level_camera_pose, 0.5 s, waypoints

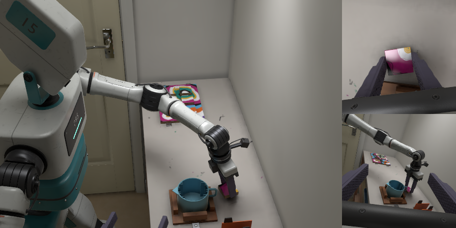R -89 883 697, 28 7 96, 94 -21 -27, 128. L 192 1156 1055, 22 97 8, 36 0 -93, 53. Base. Camera 1192, -1 62 79, 100 1 0
R478721424528507596594479473128 L548789514522597508536500407053 B500500500

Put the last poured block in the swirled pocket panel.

L543781539522598500500500400043
